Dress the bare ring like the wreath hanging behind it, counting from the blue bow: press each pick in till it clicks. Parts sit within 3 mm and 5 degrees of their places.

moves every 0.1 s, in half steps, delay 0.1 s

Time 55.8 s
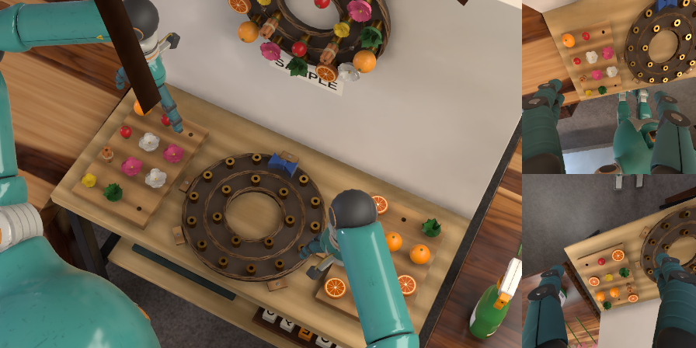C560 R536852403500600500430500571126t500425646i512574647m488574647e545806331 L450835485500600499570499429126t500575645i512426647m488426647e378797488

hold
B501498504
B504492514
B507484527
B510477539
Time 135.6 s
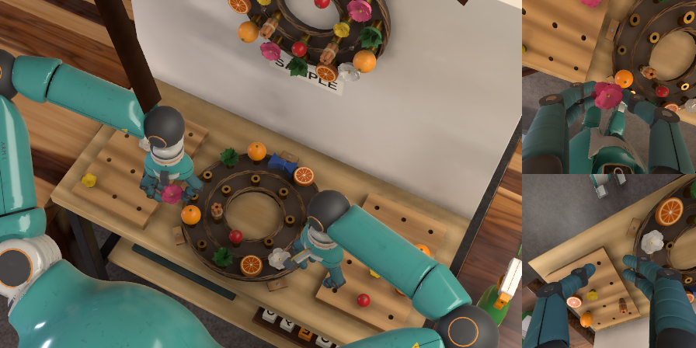C560 R534876415499600500435499576038t500472646i512527647m488527647e578811355 L462871453500600499599500487031t500524645i512477646m488476646e392797472

R593500468500476498500 L556502436500480498500
R578508474500478498500 L544510445500482500500e567480487
R559516481500480500500 L533516460498484500500e553486488
R530524490498488500500 L518524481498490499500
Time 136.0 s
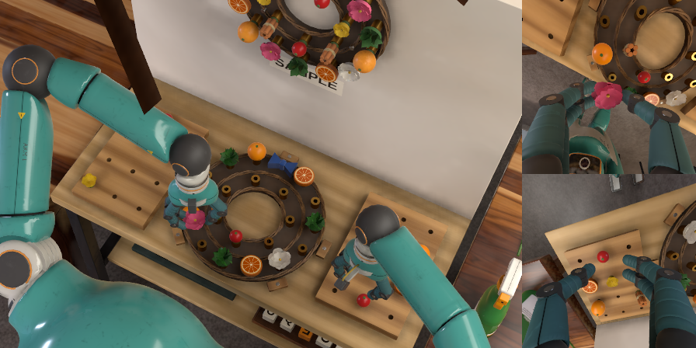C560 R551877409499600500423499564038t500472646i512527647m488527647e580816340 L472873441500600499600500501031t500524645i512477646m488476646e407793470

R508528498500496498500 L505530495500496498500
R499522502 L498524500
R498512500 L500512500500500500500
R500506498 L500504500
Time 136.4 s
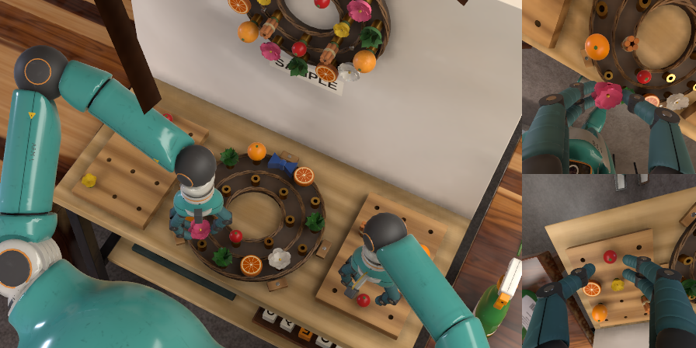C560 R552882409500600500422500562038t500472646i512527647m488527647e580817340 L473878440500600499600500503031t500524645i512477646m488476646e410795471

R500502500
hold
hold
R500516500t500501500i500499500m500499500 L500518508
R500532500499500502500t500505499i500496499m500495499 L499536513
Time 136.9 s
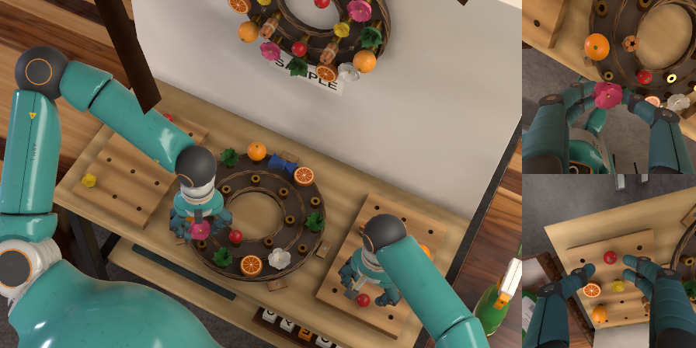C560 R552882409500600500422500563038t500472646i512527647m488527647e580817340 L473878440500600499600500502031t500524645i512477646m488476646e410796471

R500538500t500503500i500497500m500497500 L499540511
R500534502500500500500t500506499i500495499m500494499 L499536504t500487496i500510497m500510497
R500526500t500503500i500497500m500497500 L500530500t500478491i500517494m500517494
R500518500t500505500i500495500m500495500 L500528500t500473488i500521492m500521492
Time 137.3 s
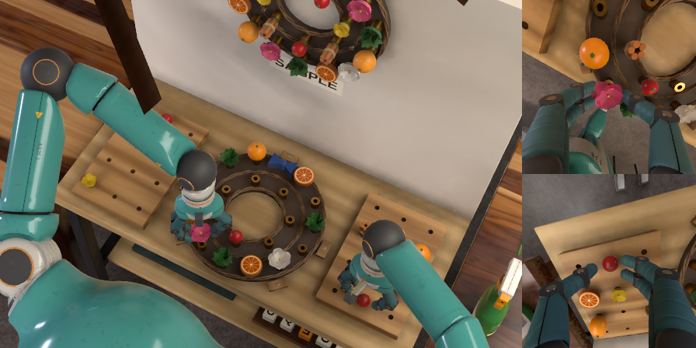C560 R552890409499600499422500563029t500476645i512523646m488523647e581819342 L473887442500600499600500502031t500524645i512477646m488476646e412800474

R500512500m500495500 L500526500i500522492m500522492
R500506500t500504500i500496500 L500524500e511508501
R500502500t500509497i500493498m500492498e498494499 L500524500t500473488e513508501
Rt500501500i500498500m500499500 L500524500e511508501
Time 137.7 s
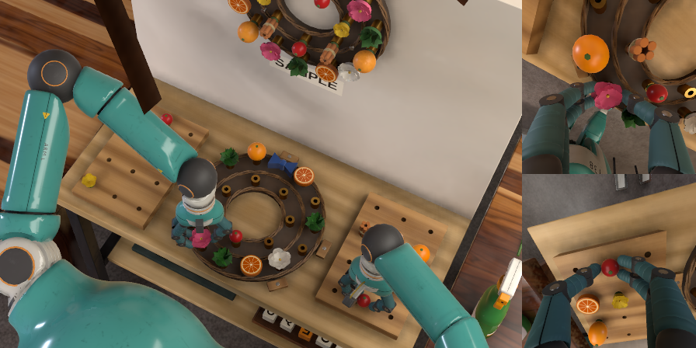C560 R552892409499600499422500563020t500481645i512519646m488518647e581818342 L473892442500600499600500502029t500523644i512477646m488476646e414801474

Rt500503499i500497499m500497499 L499522502
Rt500507497i500494498m500493497
Rt500511496i500492497m500491497 L499514502t500472487i500523492m500523492
R500498502t500509497i500493498m500493498 L499506502t500479492i500518495m500518495
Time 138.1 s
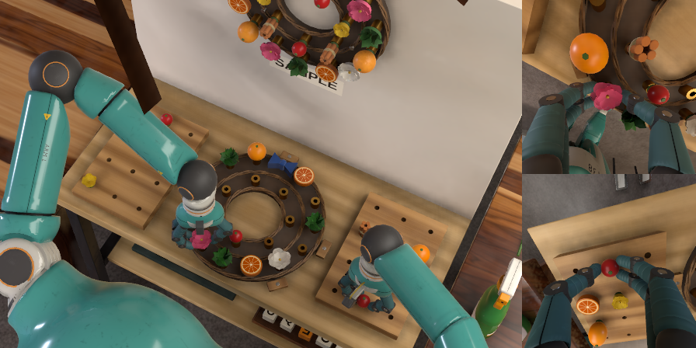C560 R552892409499600499422500563017t500482645i512517646m488517646e581818342 L473892442500600499600500502029t500523644i512477645m488476645e414801474

R500486502t500509497m500493498 L499504502t500492498i500506499m500506499
R500468500 L499500502t500501500i500499500m500499500
R500440500t500508497 L498494500t500502500i500498500m500498500
R499416502t500507498i500494498 L500482500t500502500i500498500m500498500
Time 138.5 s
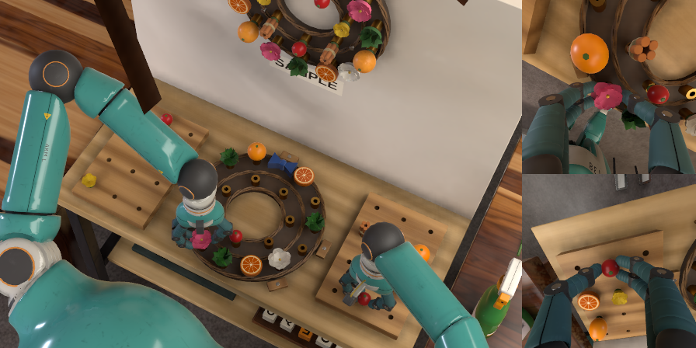C560 R552887409499600499422500562017t500483644i512517646m488517646e580817340 L473892442500600499600500502033t500525645i512476646m488475646e413801474

R489416519m500494498 L500450500
R476434541 L497426503t500502501i500499501m500499501
R463464563t500507498i500495499e494472574 L477434514t500497500i500503500m500502500
R458488577500500500500t500506498m500495499e488474590 L454454528t500492498i500507499m500506499
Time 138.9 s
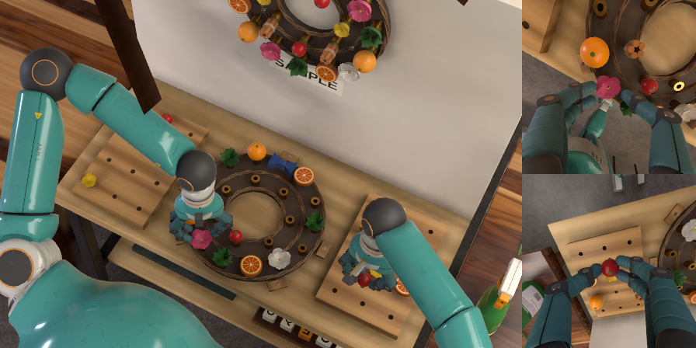C560 R549871415499600499422499563017t500482645i512517646m488516646e579812350 L472880443500600499600500502036t500527645i512474646m488473646e406796472

R455500582i500496499e485480593 L432478540t500498500i500501500m500501500e409500501
R453502582t500505498m500496499 L418494550t500503501i500498501e397512500
R453500580i500497499 L413500554i500496501
R455500580502500501500t500504499 L413500554t500503501
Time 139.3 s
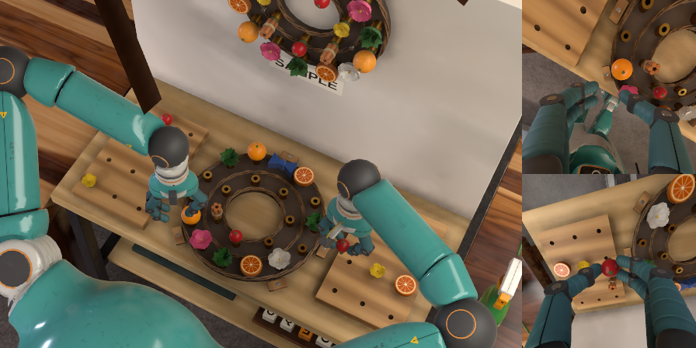C560 R539871433499600499422500563018t500482645i512518646m488517646e574808370 L456876452501600499600499502032t500525645i512476647m488475646e384799472

R455500580t500503499m500497499 L412500552
R455500580 L414500551
R455500580i500498499e455496580 L415500553
R455500580e449494575 L415500553
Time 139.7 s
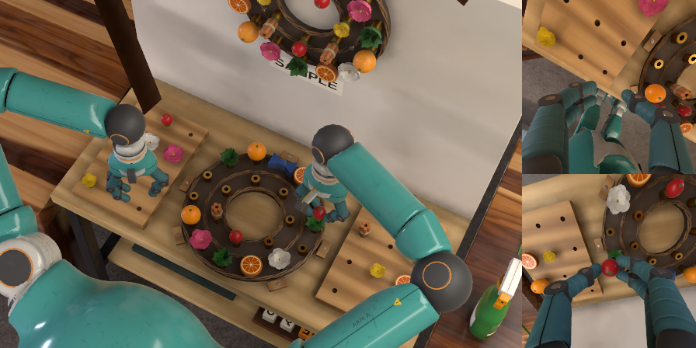C560 R529871450498600500422499563018t500482645i512518646m488517646e566808388 L437876463501600499600499503035t500527646i512475647m488475646e361808466

R455500580 L413500554
R456502577t500505499i500497499m500496499 L416502551
R463508565i500496499 L430508543
R473516548t500505498 L450516531
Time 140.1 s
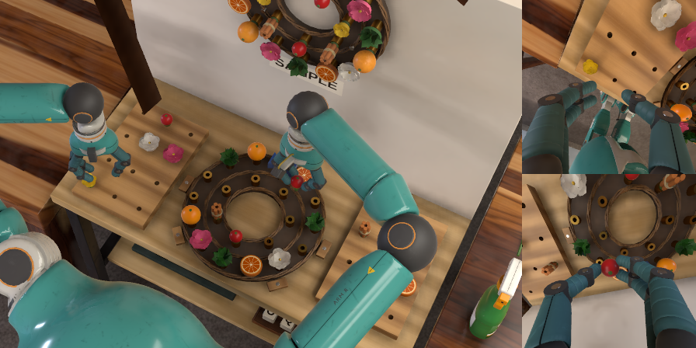C560 R519871467499600500422499563018t500482645i512518646m488517647e554810403 L418876474500600499600500503035t500527646i512475647m488475646e344816457

R486526526 L473524517
R496528509502500501500t500504499i500497500 L493528504
R502522500t500503499 L502522500
R501512498t500504499i500497499 L502512500
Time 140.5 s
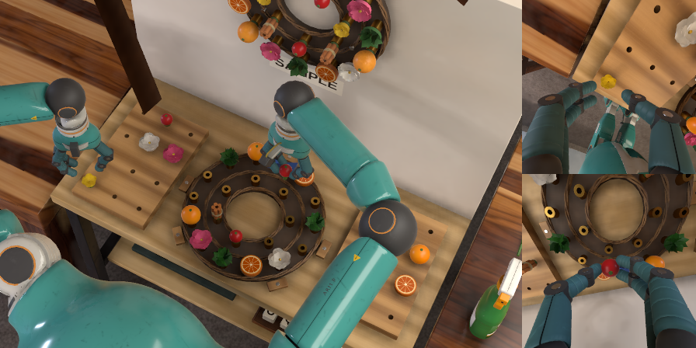C560 R516876472498600501422498563018t500482645i512518647m488517647e552813406 L413882477500600499600500503035t500527646i512475647m488475646e342818456

R500504500t500504499m500497499
R500502500t500503499i500498499 L500502500
Rt500502499m500498499
hold
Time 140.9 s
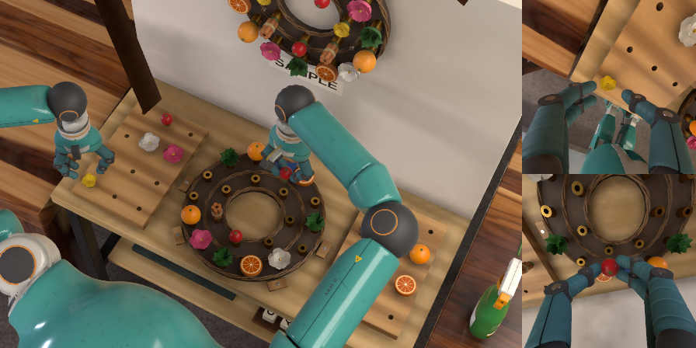C560 R516878472498600501422498562018t500482645i512518646m488517647e553814406 L413883477500600500600500503035t500527646i512475647m488475646e342818456

R500502500 L500502500t500499500i500501500
R497518497t500504499m500497499e500500500 L498518500m500501500
R497534495t500506498i500497499m500496499 L498534500
R499538496i500496499 L500540500
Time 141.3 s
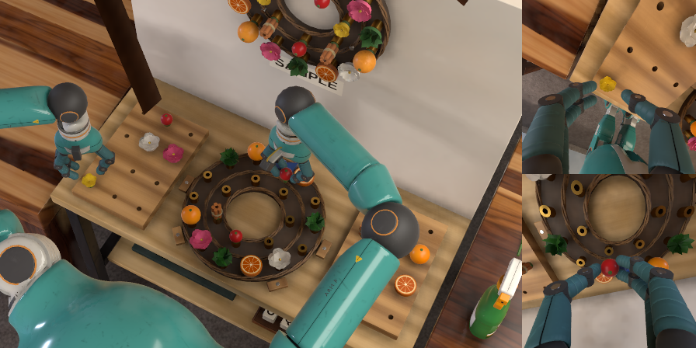C560 R516880472498600501422498562018t500481645i512518646m488517646e553814406 L413885477500600499600500503034t500526646i512475647m488475646e342819456

R500538498t500508497i500494498m500494498 L500534500t500496500i500504500m500503500
R500534500t500514494i500489496m500488496 L500526500t500495500i500505500m500504500
R500526500t500521490i500483493m500483493 L500518498t500495500i500505500m500504500
R500524500m500483493 L500512500t500496500i500505500m500504500
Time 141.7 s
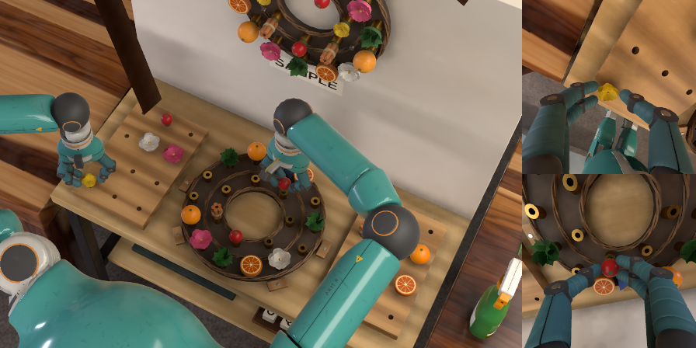C560 R516888471498600501422498562016t500483644i512517646m488516646e554818407 L413892477500600499600500503027t500522646i512479647m488478646e343820457

R500526500 L500506500t500499500i500501500m500500501
R500526500t500520491m500483493 Lt500494498i500505498m500504499
R500524500 Lt500488496i500509497m500508498
R500524500t500522490i500483493m500482493 Lt500488496i500509497m500509497
